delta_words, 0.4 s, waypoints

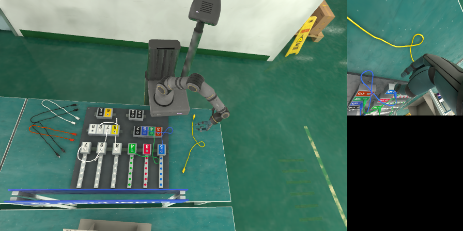R 357 1226 571, -94 34 0, 29 80 -53, 11, tips 13 23 104, 13 56 106, 5 37 62. Base. Camera 1366, 13 88 46, 99 -15 0

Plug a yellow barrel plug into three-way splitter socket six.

R left 22 near 36 tipaway 14 ccw 21 tipleft 11 close 1t500500500i500499500m500500500 B500500500
